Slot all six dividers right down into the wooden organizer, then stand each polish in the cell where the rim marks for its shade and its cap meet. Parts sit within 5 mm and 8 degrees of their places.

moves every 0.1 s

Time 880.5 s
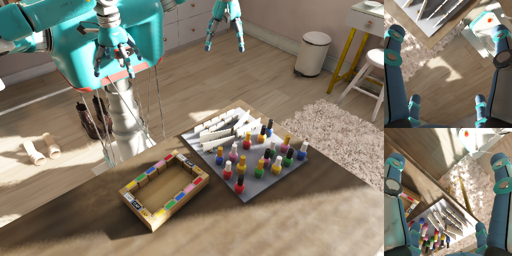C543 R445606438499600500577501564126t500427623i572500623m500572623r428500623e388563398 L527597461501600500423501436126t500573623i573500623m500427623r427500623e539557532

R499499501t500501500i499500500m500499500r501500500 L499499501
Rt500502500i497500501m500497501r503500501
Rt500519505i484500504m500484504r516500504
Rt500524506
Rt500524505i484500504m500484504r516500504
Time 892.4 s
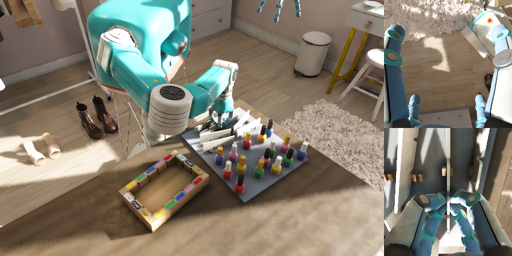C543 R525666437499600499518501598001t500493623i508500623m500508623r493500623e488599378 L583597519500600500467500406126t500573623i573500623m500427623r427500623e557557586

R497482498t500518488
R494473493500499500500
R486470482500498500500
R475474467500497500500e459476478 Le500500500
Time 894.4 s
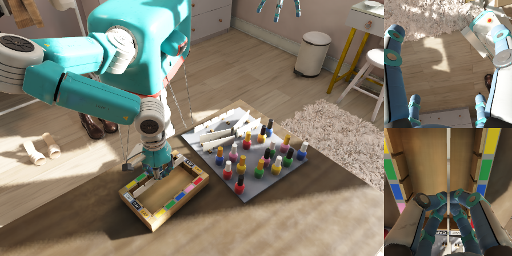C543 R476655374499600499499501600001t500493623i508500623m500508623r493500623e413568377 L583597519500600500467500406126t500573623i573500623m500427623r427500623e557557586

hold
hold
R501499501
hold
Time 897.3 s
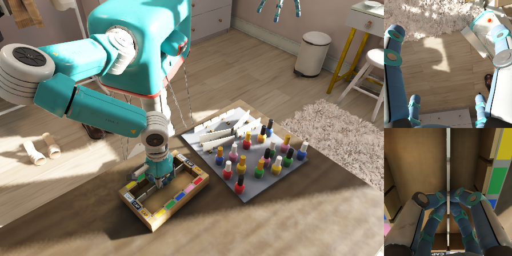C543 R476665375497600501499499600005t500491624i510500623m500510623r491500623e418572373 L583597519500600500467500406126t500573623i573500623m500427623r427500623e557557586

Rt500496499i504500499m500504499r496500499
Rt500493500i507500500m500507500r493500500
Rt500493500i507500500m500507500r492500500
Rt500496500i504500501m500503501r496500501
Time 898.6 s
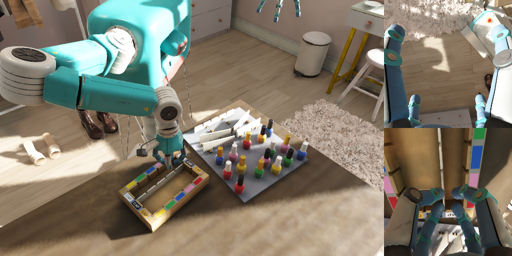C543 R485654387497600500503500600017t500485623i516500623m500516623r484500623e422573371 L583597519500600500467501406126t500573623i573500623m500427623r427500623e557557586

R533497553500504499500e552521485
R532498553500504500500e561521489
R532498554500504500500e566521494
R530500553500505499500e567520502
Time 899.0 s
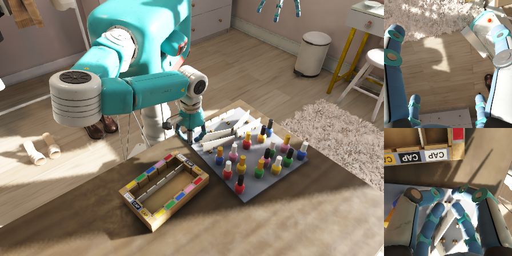C543 R500653410497600500508500600017t500485623i516500623m500516623r484500623e448582366 L583597519500600500467500406126t500573623i573500623m500427623r427500623e557556586

R530499554500505499500
R529499554500504500500
R528500553500504499500
R525505550500504499500
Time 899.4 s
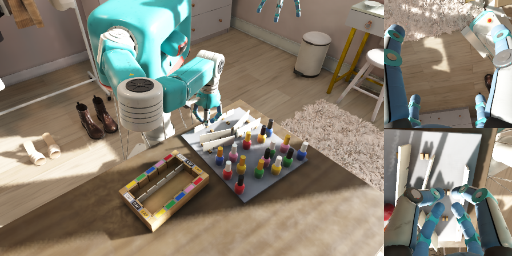C543 R514654432499600499515501599017t500485623i516500623m500516623r484500623e478590372 L583597519500600500467501406126t500573623i573500623m500427623r427500623e557557586

R521509542500503500500
R513512526
R504512511501501499500
R500507502
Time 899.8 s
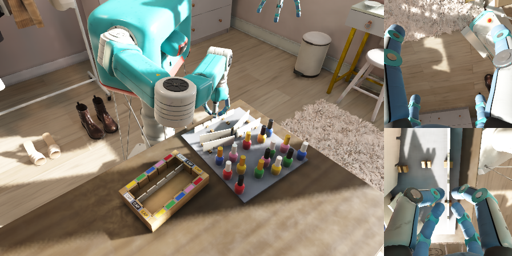C543 R521659444499600499518501598017t500485623i516500623m500516623r484500623e491596380 L583597519500600500467500406126t500573623i573500623m500427623r427500623e557557586

hold
R499499501500500500500
R499499500
hold
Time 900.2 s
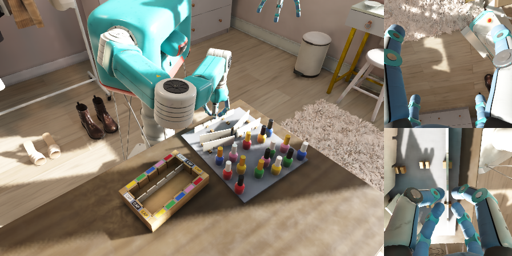C543 R521660444499600500518500598017t500485623i516500623m500516623r484500623e491596380 L583597519500600500467500406126t500573623i573500623m500427623r427500623e557557586

hold
hold
hold
hold
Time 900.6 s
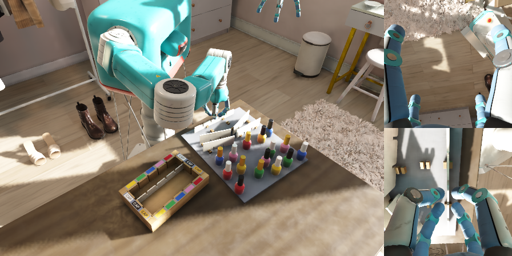C543 R521660444499600500518500598017t500485623i516500623m500516623r484500623e491596380 L583597519500600500467500406126t500573623i573500623m500427623r427500623e557557586

R498503500
R498507500
R499508500
R500508500
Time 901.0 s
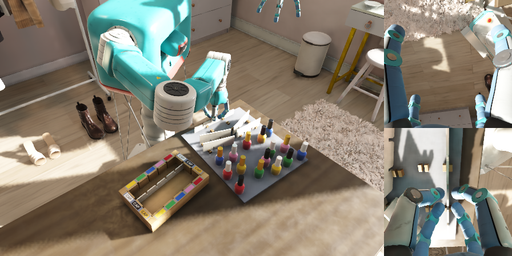C543 R521662444499600500519500598017t500485623i516500623m500516623r484500623e491598380 L583597519500600500467500406126t500573623i573500623m500427623r427500623e557557586

R499508500e501502501
R499507500
R500504500
R499501500
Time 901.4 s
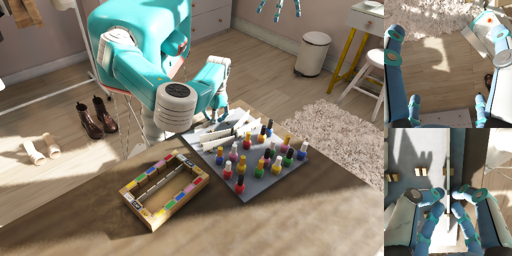C543 R521666444499600500519500598017t500485623i516500623m500516623r484500623e491599380 L583597519500600500467500406126t500573623i573500623m500427623r427500623e557557586

hold
hold
Rt500504500i496500500m500495500r504500500
Ri495500500r505500500
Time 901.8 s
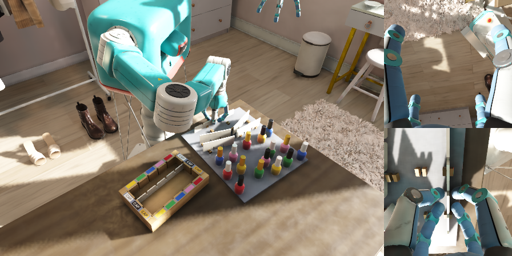C543 R521666444499600500518500598016t500485623i515500623m500515624r485500623e491599380 L583597519500600500467500406126t500573623i573500623m500427623r427500623e557557586

Rt500505500i495500500m500494500r505500500
Rt500505500i494500500m500494500r505500500
Rt500505500i494500500m500494500r505500500
Rt500503500i494500500r505500500
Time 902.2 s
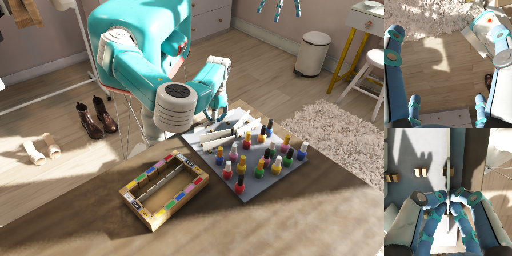C543 R521666444499600500518500598006t500490624i510500624m500510624r490500624e491599380 L583597519500600500467500406126t500573623i573500623m500427623r427500623e557557586

Rt500503498i494500497m500493496r505500497
Rt500510494i485500490m500484490r515500491
Rt500516489i477500482m500476482r523500483
Rt500518488i475500481m500474481r525500482
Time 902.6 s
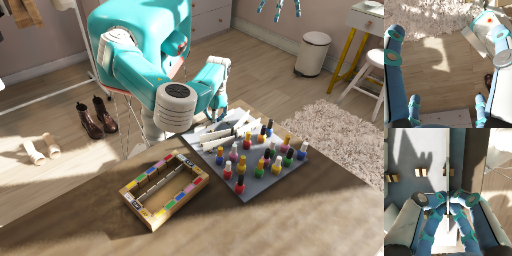C543 R521666444499600500518500598002t500492623i508500623m500508623r492500623e491599380 L583597519500600500467500406126t500573623i573500623m500427623r427500623e557557586

R499498500t500516489i477500483m500475482r523500483
R499493500m500476482
R499486499
R496476493500499500500
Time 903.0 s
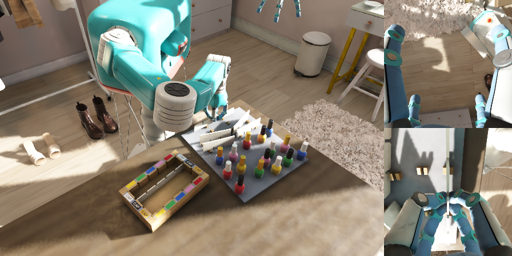C543 R521663444499600500518500598001t500493622i507500622m500507623r492500622e491597380 L583597519500600500467500406126t500573623i573500623m500427623r427500623e557557586

R492469484500498500500
R484472468500498500500
R477479453500497500500
R473488445500496500500
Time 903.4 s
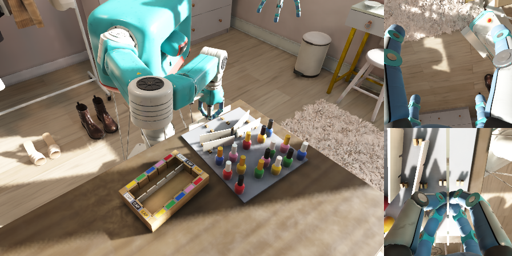C543 R514652431499600500515500599001t500493622i507500622m500507623r492500622e476589371 L583598519500600500467500406126t500573623i573500623m500427623r427500623e557557586

R473495444500496500500
R473498444500496500500
R473499443500496500500
R473499442499496500500
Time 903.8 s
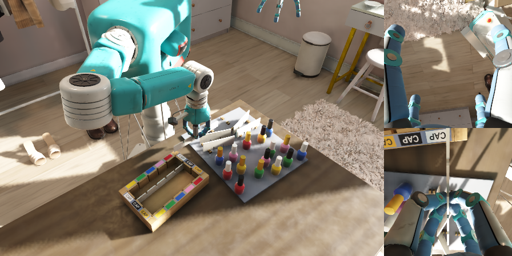C543 R502651406499600500509500600001t500493622i507500622m500507623r492500622e445582366 L583597519500600500467500406126t500573623i573500623m500427623r427500623e557557586

R473499443499496500500
R473498443499496500500
R473499444500496501500
R475501448500496500500
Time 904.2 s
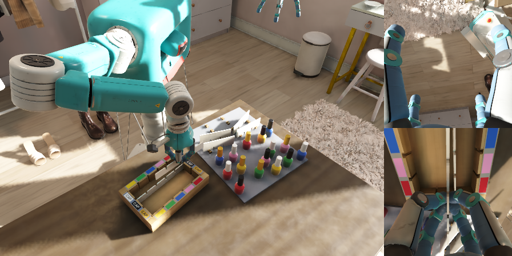C543 R489651382498600500503500600001t500493622i507500622m500507623r492500622e424573371 L583597519500600500467500406126t500573623i573500623m500427623r427500623e557557586

R478503455499496500500
R485506470
R493508485
R497505495
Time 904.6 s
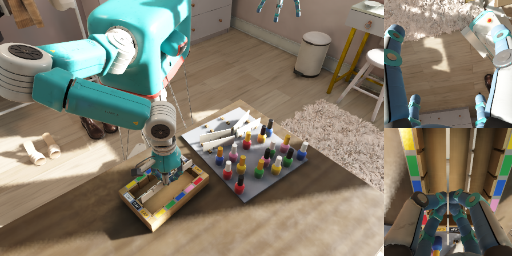C543 R483654369498600500500500600001t500493622i507500622m500507623r492500622e418571373 L583597519500600500467500406126t500573623i573500623m500427623r427500623e557557586

hold
hold
hold
R500499500
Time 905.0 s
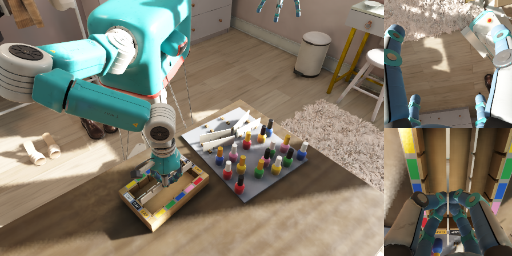C543 R482655368498600499500501600001t500493622i507500622m500507623r492500622e418571373 L583597519500600500467500406126t500573623i573500623m500427623r427500623e557557586

hold
R500499501
R500499501
hold
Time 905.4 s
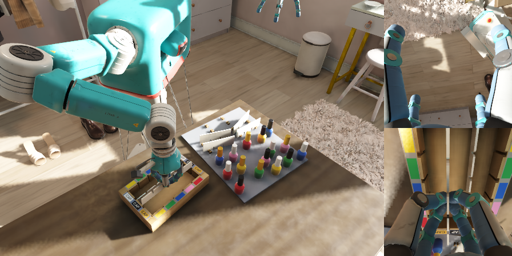C543 R483655369498600499500501600001t500493622i507500622m500507623r492500622e418571373 L583597519500600500467500406126t500573623i573500623m500427623r427500623e557557586

hold
R500501500500500501500
R500503500500499502500
R499504500
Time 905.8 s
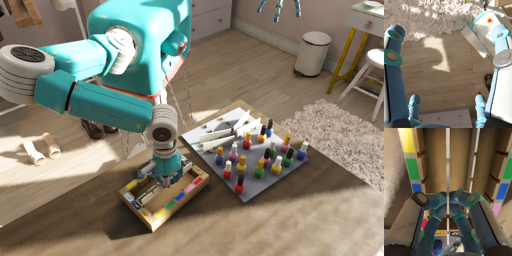C543 R483656368497600499499501600001t500493622i507500622m500507623r492500622e419572373 L583597519500600500467500406126t500573623i573500623m500427623r427500623e557557586

R499504500
R499503501
R500503501
R500503501
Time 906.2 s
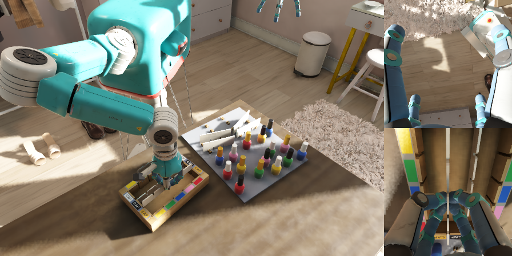C543 R483658369496600499499500600001t500493622i507500622m500507623r492500622e420572372 L583597519500600500467500406126t500573623i573500623m500427623r427500623e557557586

R500504501
R499506500501500499500
R499509500
R499510500501500499500
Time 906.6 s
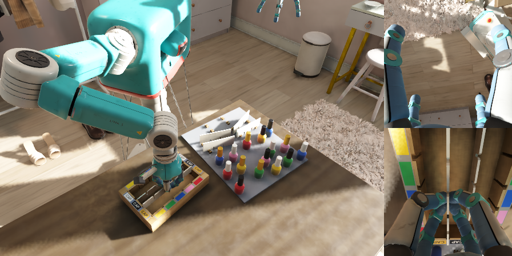C543 R483661369497600500499500600001t500493622i507500622m500507623r492500622e421573372 L583597519500600500467500406126t500573623i573500623m500427623r427500623e557557586

R499509500501500499500
R499508500
R499507500i477499484m499476483r523499483
R500504500
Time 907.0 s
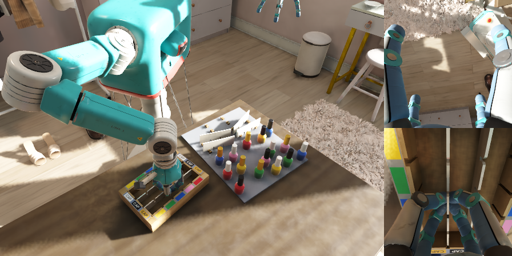C543 R483665369498600501499499600001t500493622i507500622m500507623r492500622e422575371 L583597519500600500467500406126t500573623i573500623m500427623r427500623e557557586

hold
R499499500
hold
Rt500512493i482499488m499481488r518499488
Rt500504498i494500497m500493497r507500497
Rt500499500i501500500m500501500r499500500
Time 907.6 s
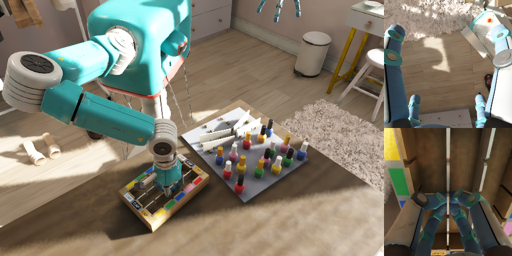C543 R483665368498600501499499600002t500492622i508500623m500508623r492500622e422575371 L583597519500600500467500406126t500573623i573500623m500427623r427500623e557557586

Rt500498500i502500500m500502500r498500500
Rt500497499i503500499m500503499r497500499
Rt500496499i504500499m500504499r496500499
Rt500494500i506500500m500507500r494500500
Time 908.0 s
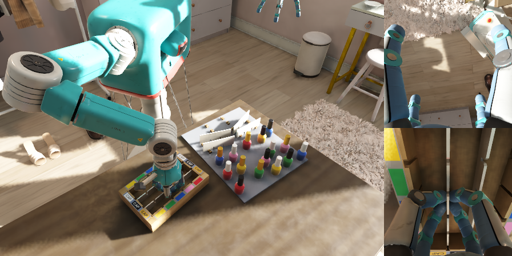C543 R483665368498600501499499600008t500489622i510500622m500510623r489500622e422575371 L583597519500600500467500406126t500573623i573500623m500427623r427500623e557557586

Rt500494501i507500501m500507500r494500501
R500498500t500497501i504500501m500504500r496500501
R500492500r499500501
R501484501
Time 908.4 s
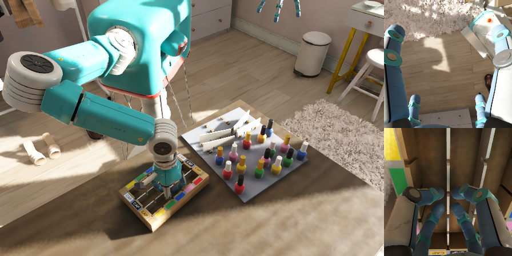C543 R483664368498600501499499600018t500484623i516500623m500516623r484500623e422574371 L583597519500600500467501406126t500573623i573500623m500427623r427500623e557557586

R505472507500503500500
R512465515500506500500
R523470529500510500500m500500501
R534479542500513500500
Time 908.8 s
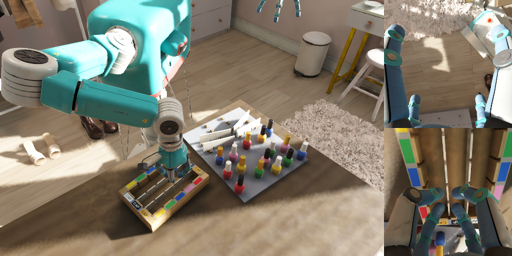C543 R488652375498600501508499600018t500484623i516500623m500516623r485500623e422573371 L583597519500600500467501406126t500573623i573500623m500427623r427500623e557557586

R541488549499514500500e545514487
R542495552499514500500e554517488
R541498551500514500500e559517493
R539501550500515500500e563520499
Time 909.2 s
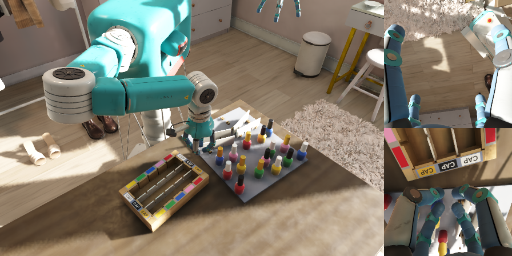C543 R507650396498600500528500596018t500484623i516500623m500516624r485500623e445580366 L583597519500600500467500406126t500573623i573500623m500427623r427500623e557557586

R538504546500514499500e561518505
R532508540500512499500
R520512526500508500500
R508513511500504500500
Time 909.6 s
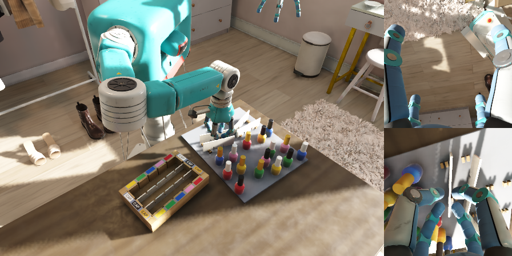C543 R521654412499600499544501590018t500484623i516500623m500516624r485500623e467587368 L583598519500600500467500406126t500573623i573500623m500427623r427500623e557557586

R501508503
hold
hold
hold
hold
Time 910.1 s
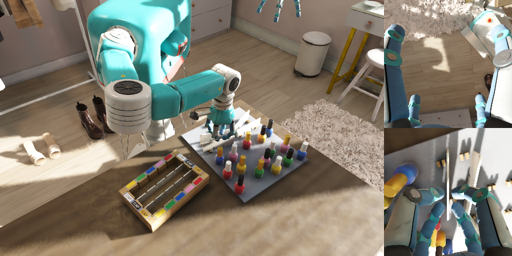C543 R522656413499600500545501589018t500484623i516500623m500516624r485500623e468589368 L583597519500600500467500406126t500573623i573500623m500427623r427500623e557557586

hold
hold
R499498500
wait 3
R499503500
R499507500
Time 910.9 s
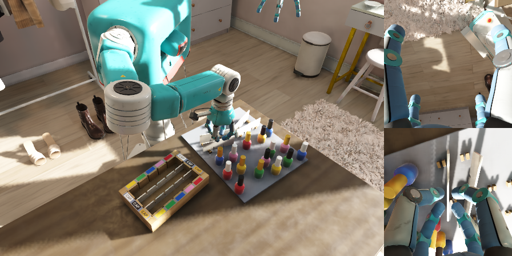C543 R522657413499600500545501589018t500484623i516500623m500516624r485500623e468589368 L583597519500600500467500406126t500573623i573500623m500427623r427500623e557557586

R499509501
R499508500
R499508500
R499507500
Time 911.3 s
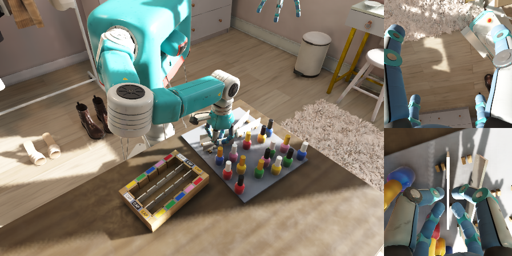C543 R522661413499600500545501589018t500484623i516500623m500516624r485500623e469591368 L583597519500600500467500406126t500573623i573500623m500427623r427500623e557557586

R499504501
hold
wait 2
Rt500504500i495500500m500494500r505500500
hold
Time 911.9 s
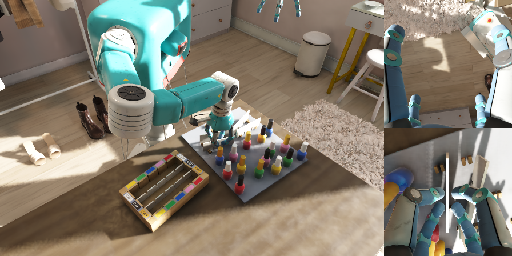C543 R522662413499600500545501589017t500485623i516500623m500515624r485500623e469592368 L583597519500600500467500406126t500573623i573500623m500427623r427500623e557557586

Rt500504500i495500500m500494499r506500499
Rt500504500i495500500m500493499r506500499
Rt500504501i495500500m500494500r506500500
Rt500504500i495500500m500499500r501500500
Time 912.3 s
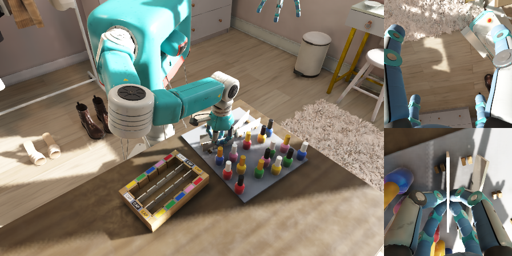C543 R522662413499600500545501589006t500489623i510500624m500509624r490500624e469592368 L583597519500600500467500406126t500573623i573500623m500427623r427500623e557557586

Rt500501500i498500499m500497499r502500499
Rt500510494i485500491m500484490r516500490
Rt500518487i473500479m500471478r528500479
Rt500524481i467500471m500465469r534500470
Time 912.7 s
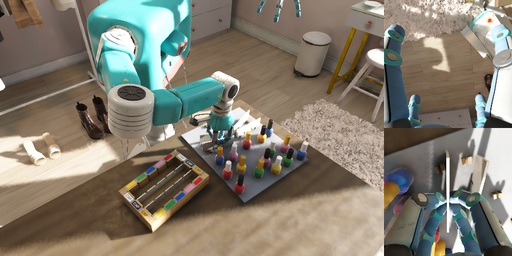C543 R522662413499600500545501589001t500492622i507500622m500507623r492500623e469592368 L583597519500600500467500406126t500573623i573500623m500427623r427500623e557557586

R499496500t500522483i469500473m500467471r532500472
R499490500t500521484
R498480499500502500500
R496469497500506500500
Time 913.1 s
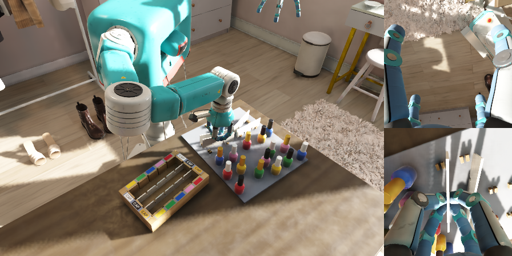C543 R521656413499600500547501588001t500493622i507500622m500507623r493500622e468590368 L583597519500600500467500406126t500573623i573500623m500427623r427500623e557557586

R489462489500512500500
R478461478500518500500
R467468468500522500500
R460481460500523500500
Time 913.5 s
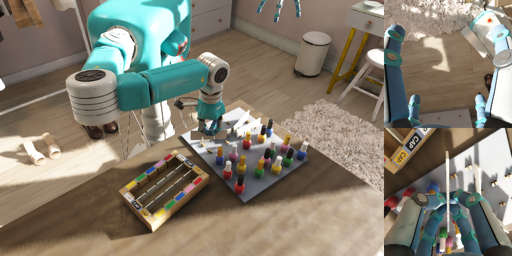C543 R511642402499600500570501572001t500493622i507500622m500507623r493500622e453581366 L583597519500600500467500406126t500573623i573500623m500427623r427500623e557557586

R457491457500523500500
R457496456500523501500
R457498456500523501500
R457499455500523500500
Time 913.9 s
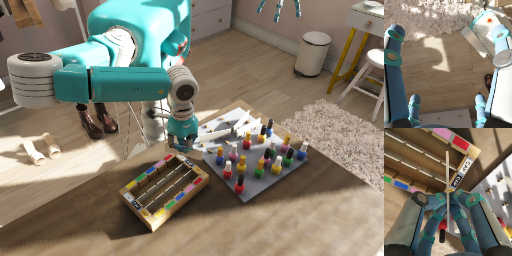C543 R491641383498600500590501543001t500493622i507500622m500507623r493500622e426573370 L583597519500600500467500406126t500573623i573500623m500427623r427500623e557557586

R456501455500523500500
R456502455499523500500e460488521
R461509460499522501500
R470520468500519500500
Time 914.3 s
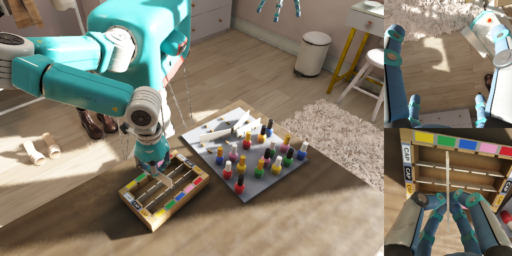C543 R473644366498600500599502511001t500493622i507500622m500507623r493500622e409567379 L583597519500600500467500406126t500573623i573500623m500427623r427500623e557556586

R479524479500514500500
R490519491499508500500
R497512498
hold
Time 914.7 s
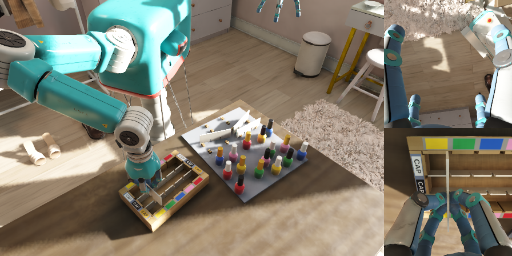C543 R469652362498600500600502501001t500493622i507500622m500507623r493500622e408567380 L583597519500600500467500406126t500573623i573500623m500427623r427500623e557556586

hold
Rt500520485i470501474m499468471r532501471
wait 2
R500501500500501498500i470501474m499468471r532501472
R500503501499502496500
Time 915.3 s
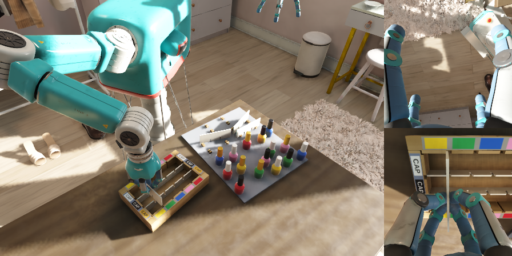C543 R470652362500600500600500501001t500493622i507500622m500507623r493500622e408567380 L583597519500600500467500406126t500573623i573500623m500427623r427500623e557556586

R500503501499501496500
R500503500
R499504499i470501474m499468471r532501472
R499503500i470501474m499468471r532501472
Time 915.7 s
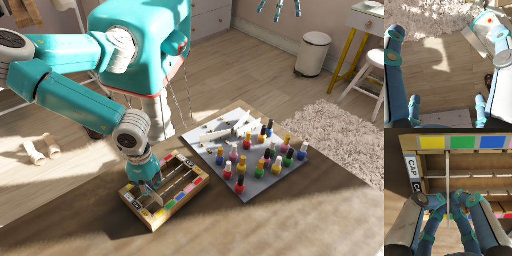C543 R470654362503600499600497500001t500493622i507500622m500507623r493500622e407566380 L583597519500600500467500406126t500573623i573500623m500427623r427500623e557556586

R499501500i470501474m499468471r532501472
Ri470501474m499468471r532501472
Ri470501475m499467471r532501472
Ri470501475m499467471r532501472
Ri470502475m499467471r532501472
R500501500i470502475m499467471r532501472
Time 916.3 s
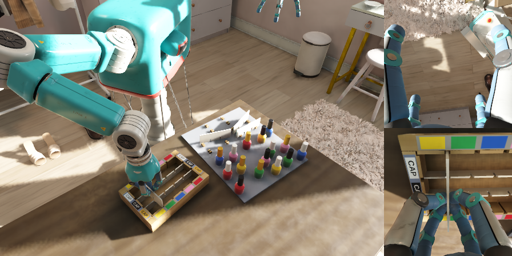C543 R470655362503600499600497500001t500493622i507500622m500507623r493500622e408567380 L583597519500600500467500406126t500573623i573500623m500427623r427500623e557556586

R500503500i470502475m499467471r532502472
R499506500t499520485i470502475m499467471r532502472
R499509500t499520485i470502475m498467471r532502472
R500512500i470502475m498467471r532502472
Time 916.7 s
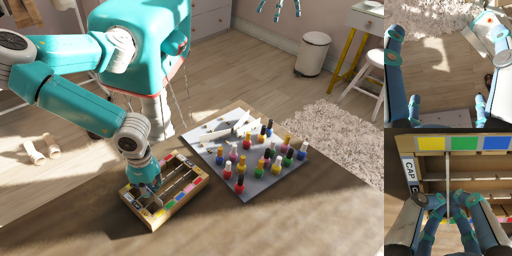C543 R470657362503600499600497500001t500493622i507500622m500507623r493500622e409567379 L583597519500600500467500406126t500573623i573500623m500427623r427500623e557556586

R499512500i470502475m498467471r532502472
R499512501i470502475m498467471r532502472
R499512501i470502475m498467471r532502472
R499511500i470502475m498467471r532502472
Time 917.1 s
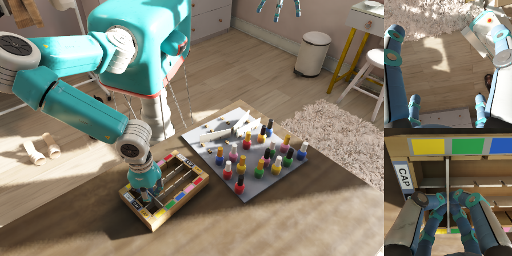C543 R470662362503600498600497500001t500493622i507500622m500507623r493500622e411568378 L583597519500600500467500406126t500573623i573500623m500427623r427500623e557556586

R499511500t500521484i469500473m500468471
R499512500
R499511500
R499507500
